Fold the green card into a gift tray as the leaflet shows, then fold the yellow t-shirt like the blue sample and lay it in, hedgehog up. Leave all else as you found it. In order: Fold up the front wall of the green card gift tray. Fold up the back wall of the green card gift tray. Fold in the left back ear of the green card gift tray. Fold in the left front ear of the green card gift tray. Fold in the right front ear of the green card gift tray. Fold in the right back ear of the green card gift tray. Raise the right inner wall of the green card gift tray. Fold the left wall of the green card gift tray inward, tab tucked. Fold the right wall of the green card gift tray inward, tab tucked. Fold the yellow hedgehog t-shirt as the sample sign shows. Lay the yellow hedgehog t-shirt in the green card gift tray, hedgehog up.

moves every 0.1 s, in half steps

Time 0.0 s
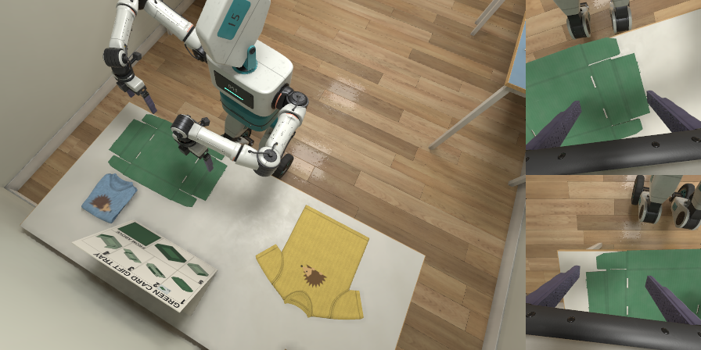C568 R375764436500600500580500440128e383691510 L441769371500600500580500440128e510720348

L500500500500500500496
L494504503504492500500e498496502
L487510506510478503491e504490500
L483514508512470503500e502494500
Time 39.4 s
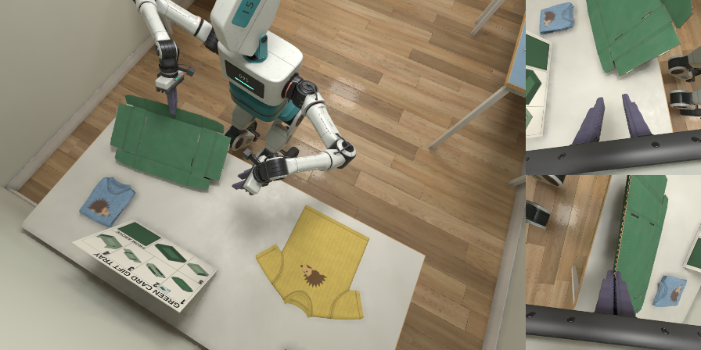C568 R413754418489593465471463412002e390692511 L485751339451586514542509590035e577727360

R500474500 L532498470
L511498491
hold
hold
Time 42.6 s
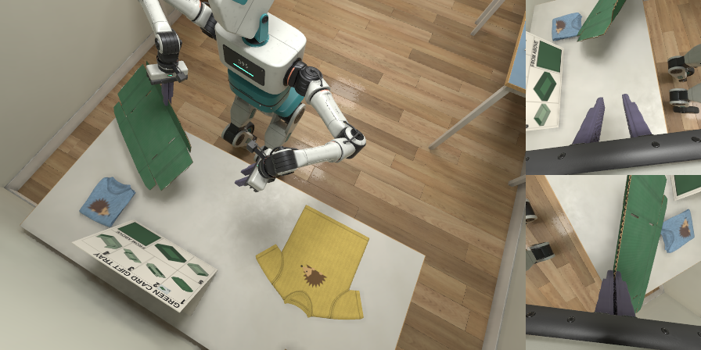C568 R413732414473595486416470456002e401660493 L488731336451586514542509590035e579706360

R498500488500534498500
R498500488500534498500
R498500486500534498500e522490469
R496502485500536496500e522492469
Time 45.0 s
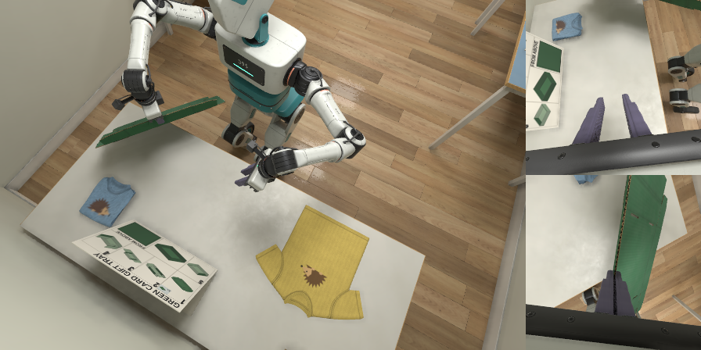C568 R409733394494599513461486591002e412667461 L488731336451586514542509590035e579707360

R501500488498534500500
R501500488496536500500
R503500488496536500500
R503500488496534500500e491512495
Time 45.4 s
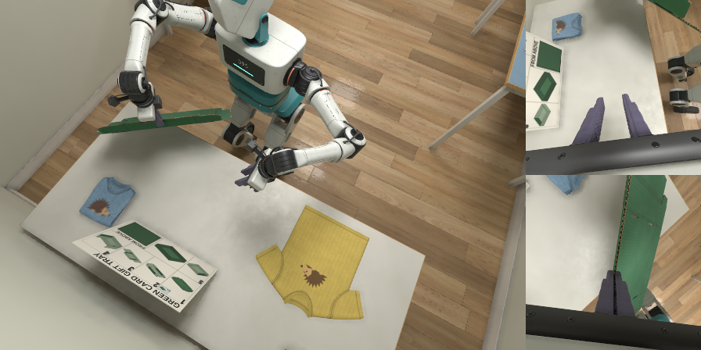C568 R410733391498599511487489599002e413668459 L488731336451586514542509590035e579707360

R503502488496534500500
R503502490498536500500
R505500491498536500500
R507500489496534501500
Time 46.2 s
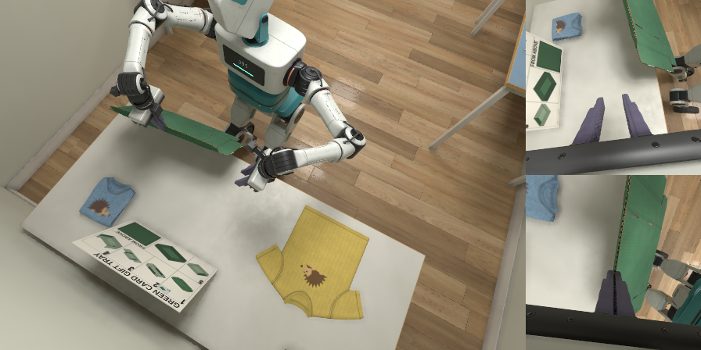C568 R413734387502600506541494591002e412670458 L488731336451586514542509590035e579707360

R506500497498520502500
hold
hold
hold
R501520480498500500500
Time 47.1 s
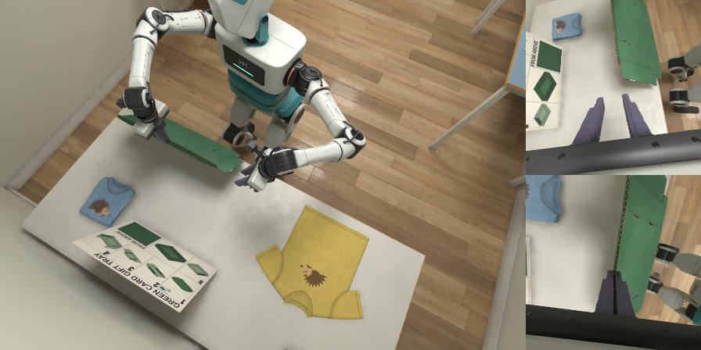C568 R413744378501600502546498589002e413677451 L488731336451586514542509590035e579706360

R501552462496500501500
R502558470
R501562478 L496504503
R502562482 L477524523502500500500
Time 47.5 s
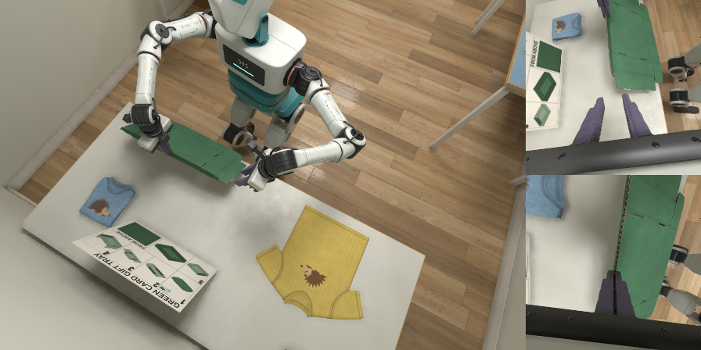C568 R414756371500600501546499589002e414684445 L487731337451586514542509590035e579707360

R502562482 L456546545504502502500
R502564482 L445556554506502503500
R502564484e496542485 L445556554506502503500
R503564488e493540489 L445556556506502503500
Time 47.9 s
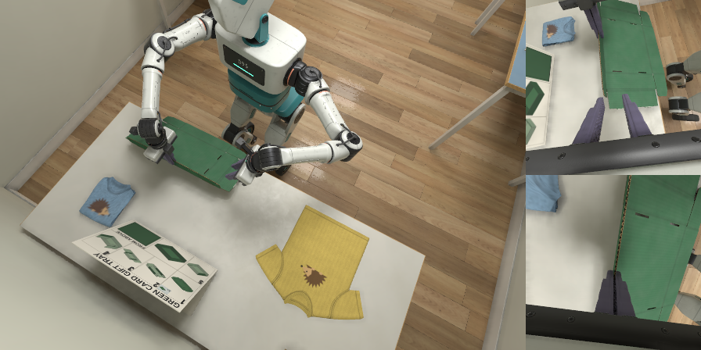C568 R414770367500600501546499589002e414693441 L477742347450585518543506590035e577710359

R505564493e495534493 L445556556505502505500
R503564494 L445556556505502505500
R503564494 L445556554505502505500
R502548496 L445554554506502503500
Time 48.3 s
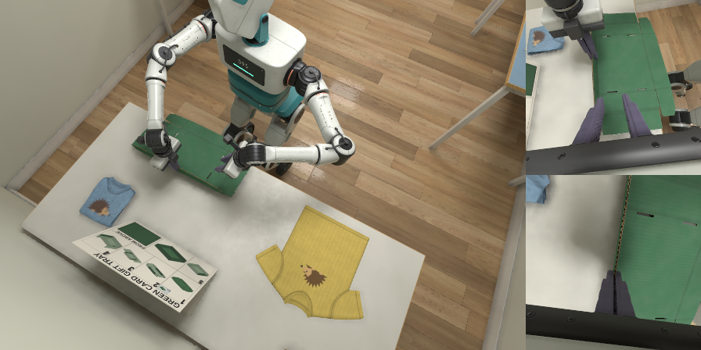C568 R415784366500600501546499589002e414701439 L464755359448583522544504590035e572715357

R500530498 L447554554506502503500
R500522500 L447556554505502505500e467516492
R500522500 L445556554505502505500e461518493
L445554554
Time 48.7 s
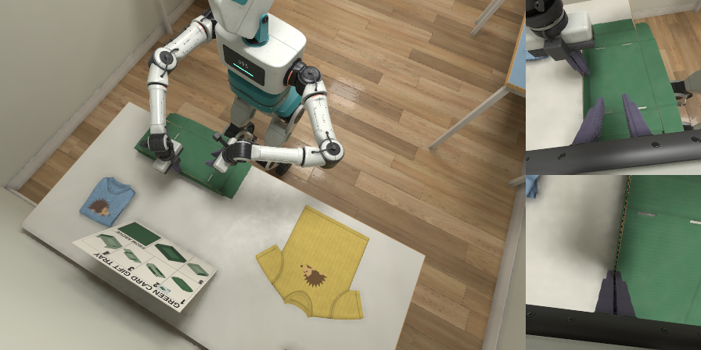C568 R415790366501600501546499589002e414704438 L452767371447581526545501589035e563719355

L447558552503502504500
R498502500 L452566542
L458576529
L461582521
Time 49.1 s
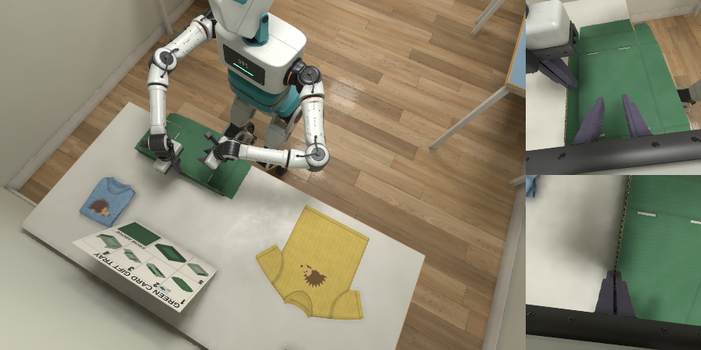C568 R415791366501600501546499589002e414704438 L442782381446579528546500589035e553726355

L466578518
L479548509
hold
hold
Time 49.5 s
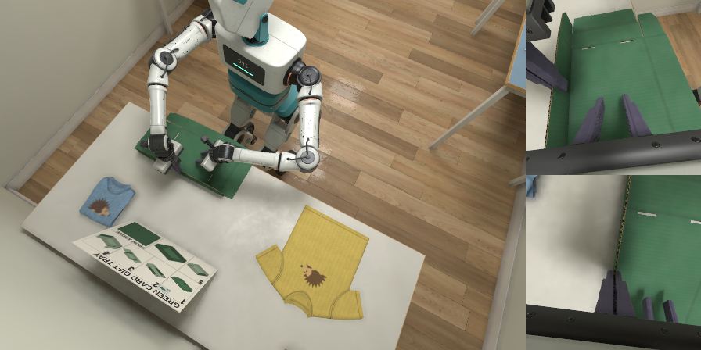C568 R415791366501600501546499589002e414704438 L437793383446579528546500589035e547731355

hold
hold
hold
L500508500
L500516500
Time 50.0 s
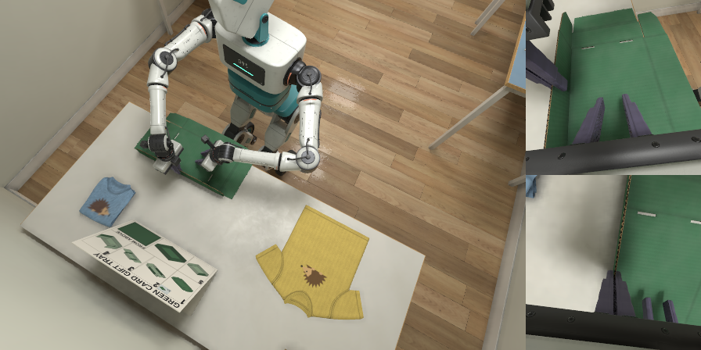C568 R415791366501600501546499589002e414704438 L437793383446579528546500589035e548732355

L500520500
L500518500
L502518500
R498502500498500502538 L502516500502498500500
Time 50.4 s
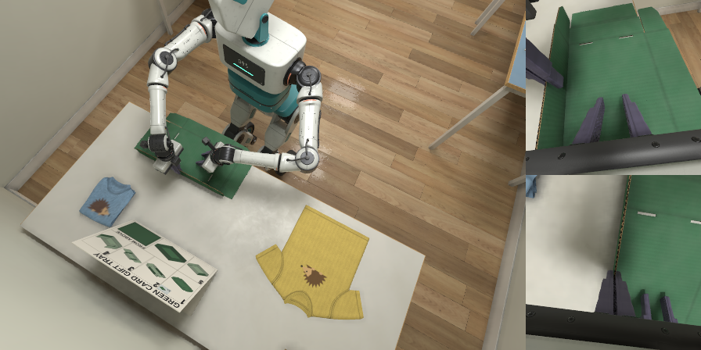C568 R415791366500600500546499589002e414704438 L437797383445579528546501589035e548733356

L502512498
L502512498500500498500
hold
hold
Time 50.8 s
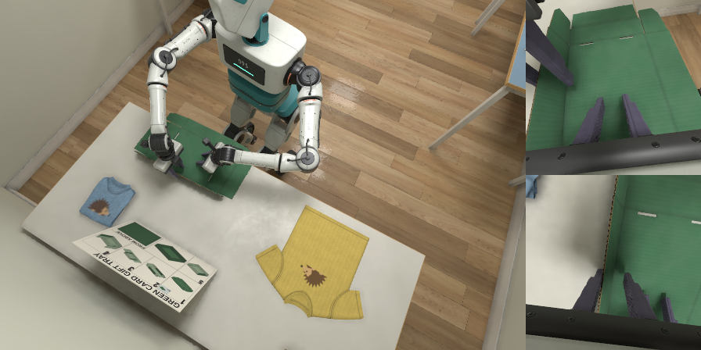C568 R415791366500600499546501589040e414703439 L437797383445579528546500589035e548734356

hold
R500500500500500500540
R500496502500500500540
R497492506502500500534
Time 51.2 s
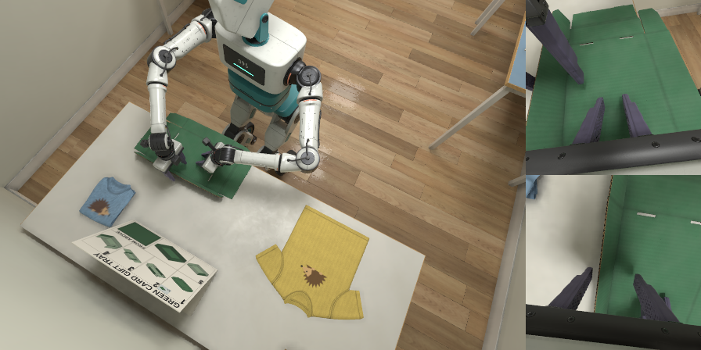C568 R415790366500600500546501589090e413703439 L437797383445579528546500589035e548734356

R498494504
hold
hold
hold
hold
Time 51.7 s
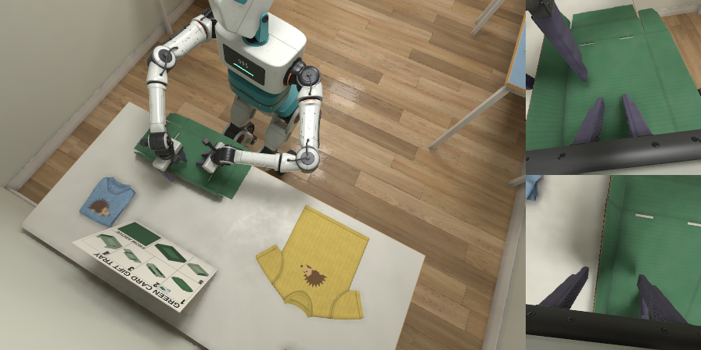C568 R415789367500600500546500589095e413703439 L437797383445579528546500589035e548734356

R504496517
R510490533
R515488542
R521492543
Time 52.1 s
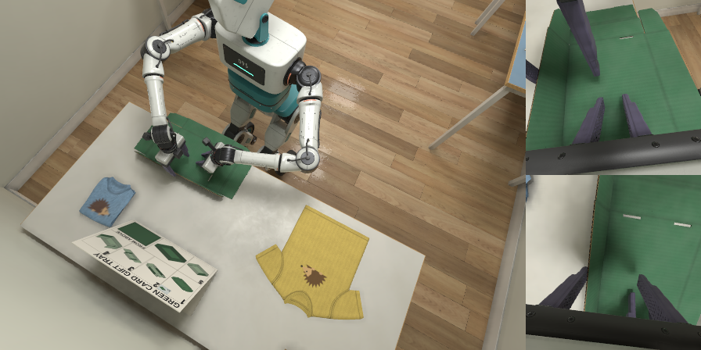C568 R417787374499600500546501589095e409697443 L437797383445579528546500589035e548734356

R519498539
R516502532
R515506528
R515510528
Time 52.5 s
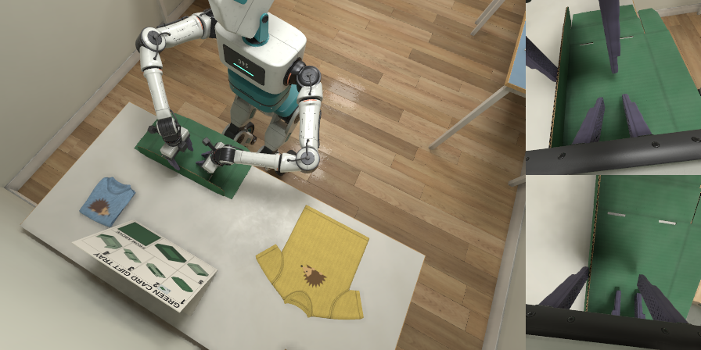C568 R421788380499600499546501589096e406691448 L437797383445579528546500589035e548734356

R513514526
R513518524
R511520522
R510522519502500498500
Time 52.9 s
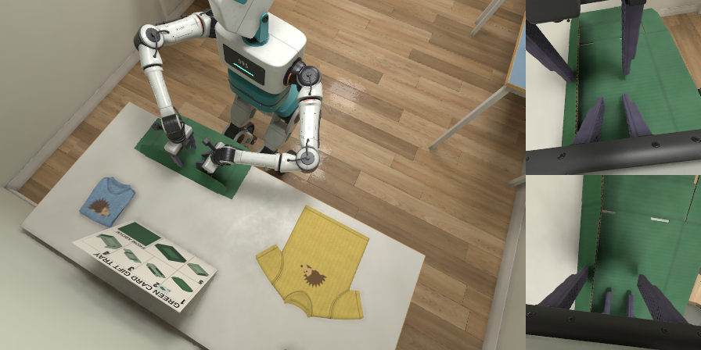C568 R423791384499600499546502589096e405690450 L437797383445579528546500589035e548734356

R508524517
R510530519
R510534519
R510538519
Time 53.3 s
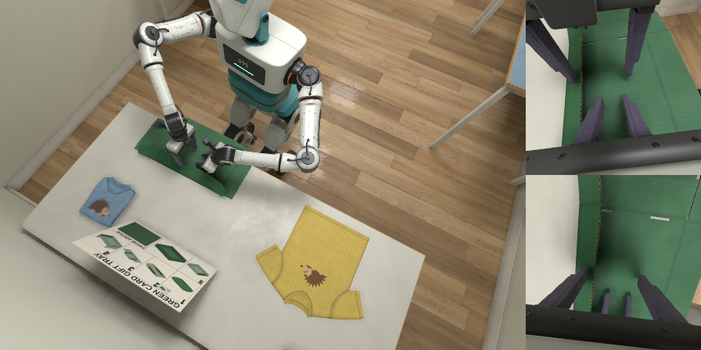C568 R424792385498600495546506588096e404689451 L437797383445579528546500589035e548734356

hold
hold
hold
hold
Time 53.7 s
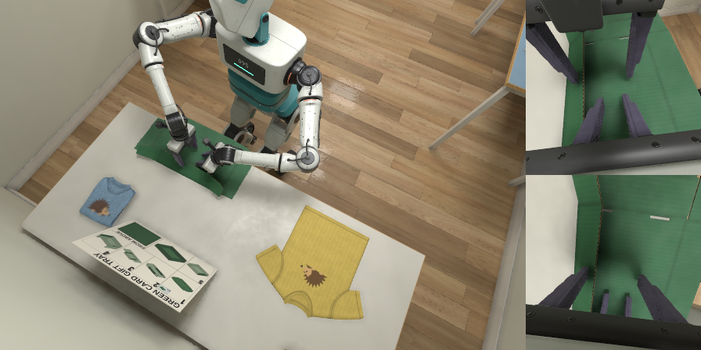C568 R424793386497600495546506588096e404689451 L437797383445578528546500589035e548734356

hold
hold
R503512506
R498494498
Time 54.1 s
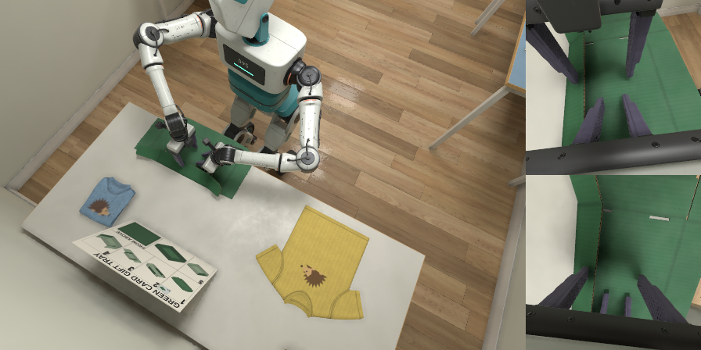C568 R424792386498600497546504589096e404689451 L437797383445578528546500589035e548734356

R493484489
R490480483
R487482474
R486486470
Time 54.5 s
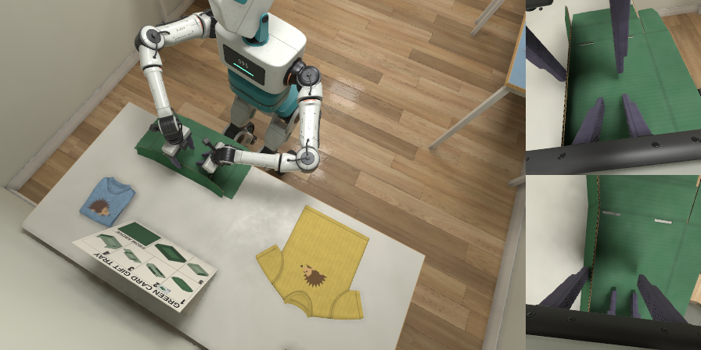C568 R421788381499600500546501589095e405691449 L437797383445579528546500589035e548734356

R484494468
R482498466
R480492463
R482480466
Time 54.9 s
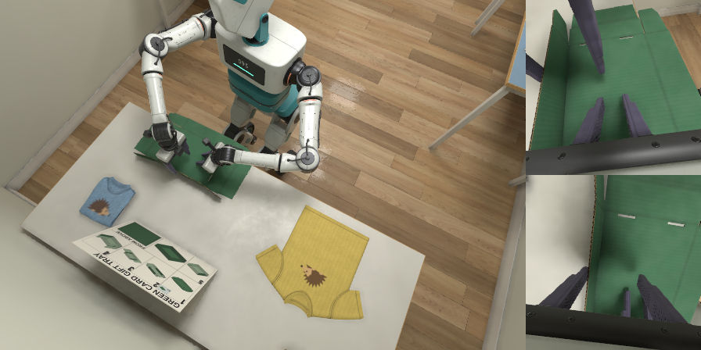C568 R417786374500600500546500589095e408695445 L437797383445579528546500589035e548734356

R492462483
R500450500
R501464504
hold
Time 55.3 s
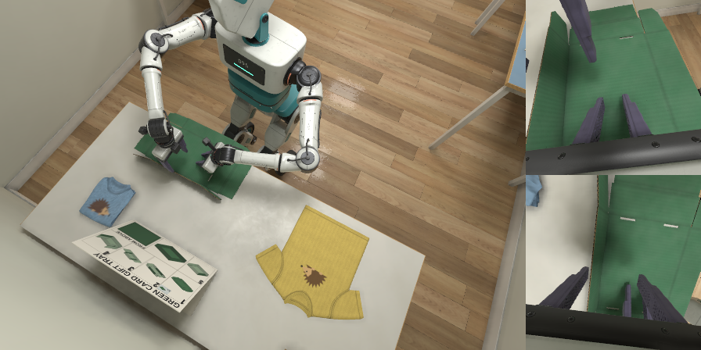C568 R417778373500600500546500589095e409692445 L437797383445579528546500589035e548734356

R500502500
hold
R500502502498500500500
R510506519488498499500
R521508539476494497500
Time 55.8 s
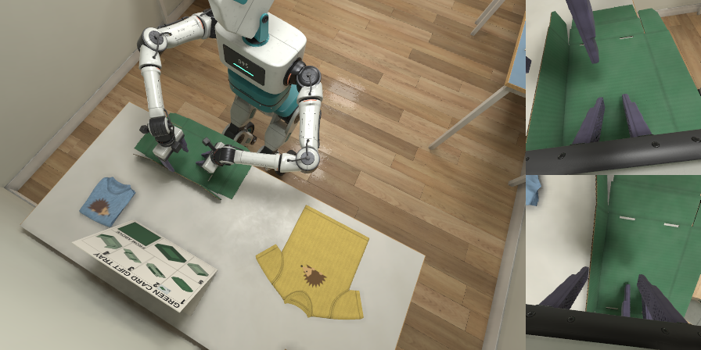C568 R418779375500600496545503589095e406690448 L437797383445578529546500589035e548734356

R529510554470494496500
R535510557470494494500
R539512559470492494500e472458575
R537512561468492494500e477464572 Le496496500
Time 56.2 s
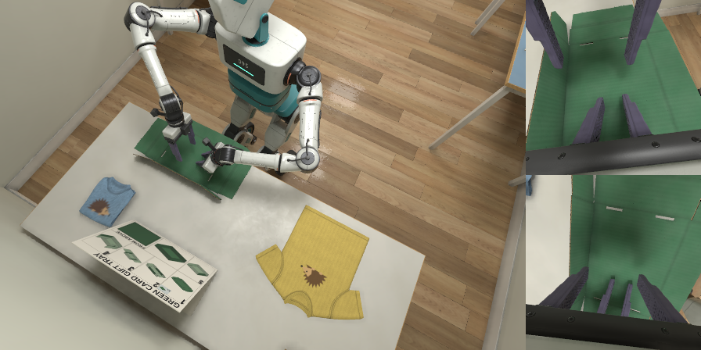C568 R425781387503596473541523588095e397679466 L437797383445579528546500589035e548734356

R537510559470492494500e469486569
R539510559472492495500e449528568
R542512554477490493500e416602578
R531506540478492495500e411650582
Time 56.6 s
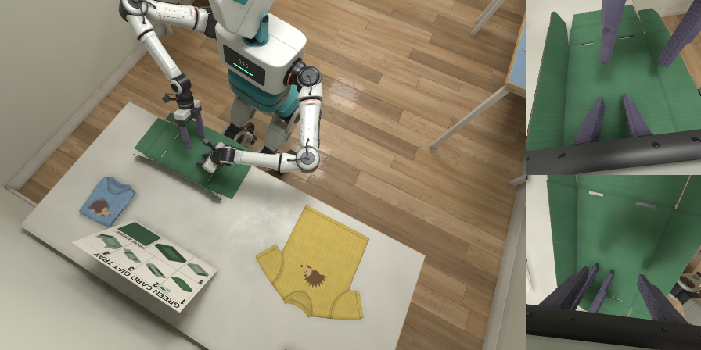C568 R434782400510588453537540584095e385687482 L437797383445578528546500589035e548733356

R516504532480498498500e440644573
R516506534480498498500e465620572
R525506543474494497500e479616586
R521506539478494497500e492586578
